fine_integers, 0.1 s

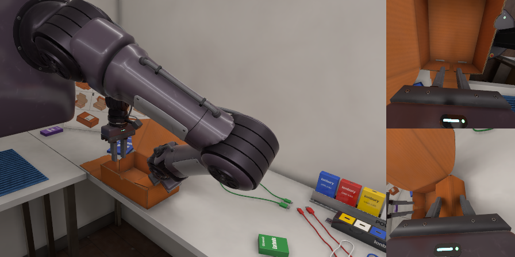R 421 -99 871, 55 48 -69, 1 -82 -57, 45. L 413 117 873, 0 0 -100, -100 -1 0, 28. Base. Camera -207 -679 1387, 74 57 -37, 63 -77 8
42066,-9898,87081,-24451,2191,-7287,4520,41299,11658,87319,-22263,22130,-31,2770,0,0,0

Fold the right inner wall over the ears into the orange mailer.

42186,-9492,86394,-25806,1737,-7642,4465,41285,11748,86486,-22304,22147,9,3002,6,22,4
